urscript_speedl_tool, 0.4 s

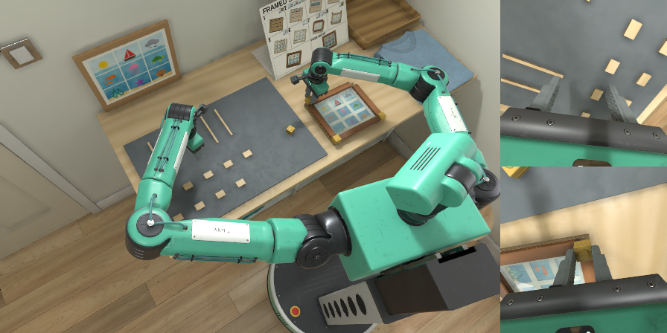R 275 1122 830, 0 100 0, -49 0 87, 25. L -171 1059 554, 1 100 0, 69 -1 -72, 70. Base. Camera 1188, 3 91 42, 100 -3 0

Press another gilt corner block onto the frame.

speedl(in_tool([-0.006, -0.001, 0.025, 0.00, 0.00, 0.00]), a=5) # right
rq_move(220) # right
speedl(in_tool([0.000, 0.000, 0.000, 0.00, 0.00, 0.00]), a=5) # left
rq_move(94) # left
set_base([0.000, 0.000, 0.000])
